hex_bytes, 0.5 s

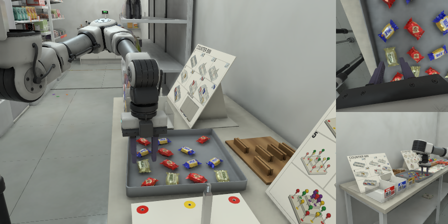R -57 355 616, -1 100 0, 97 1 23, 41. Base. Camera 1247, 1 35 94, 100 -2 0

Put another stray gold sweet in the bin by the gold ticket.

8068098F37F17F3810B7A800800800
